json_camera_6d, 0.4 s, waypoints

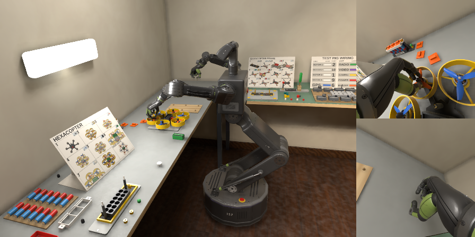R 155 -350 2256, 7 92 39, -77 -20 60, 11, tips 17 29 106, 18 65 108, 6 44 74, -10 40 66, -21 39 59. L -179 -11 1848, 2 92 40, 99 -6 10, 14, tips 18 -33 124, 24 -63 125, 6 -60 124, -10 -42 58, -22 -40 53. Base. Camera 1590, -8 -92 -39
{"right": {"position": [0.155, -0.350, 2.256], "rotation": [-0.630, 0.345, -0.695, -0.774, -0.202, 0.600], "gripper": 0.011, "thumb": [0.017, 0.029, 0.106], "index": [0.018, 0.065, 0.108], "middle": [0.006, 0.044, 0.074], "ring": [-0.010, 0.040, 0.066], "little": [-0.021, 0.039, 0.059]}, "left": {"position": [-0.179, -0.011, 1.848], "rotation": [-0.116, -0.395, 0.911, 0.993, -0.063, 0.100], "gripper": 0.014, "thumb": [0.018, -0.033, 0.124], "index": [0.024, -0.063, 0.125], "middle": [0.006, -0.060, 0.124], "ring": [-0.010, -0.042, 0.058], "little": [-0.022, -0.040, 0.053]}, "base": [0.000, 0.000, 0.000]}

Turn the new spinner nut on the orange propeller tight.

{"right": {"position": [0.155, -0.350, 2.257], "rotation": [-0.630, 0.345, -0.696, -0.774, -0.202, 0.600], "gripper": 0.010, "thumb": [0.017, 0.029, 0.106], "index": [0.017, 0.065, 0.108], "middle": [0.006, 0.044, 0.073], "ring": [-0.010, 0.040, 0.066], "little": [-0.021, 0.039, 0.059]}, "left": {"position": [-0.178, -0.011, 1.852], "rotation": [-0.798, -0.176, 0.576, 0.601, -0.303, 0.740], "gripper": 0.016, "thumb": [0.015, -0.032, 0.125], "index": [0.024, -0.063, 0.125], "middle": [0.006, -0.062, 0.125], "ring": [-0.010, -0.039, 0.064], "little": [-0.021, -0.038, 0.058]}, "base": [0.000, 0.000, 0.000]}
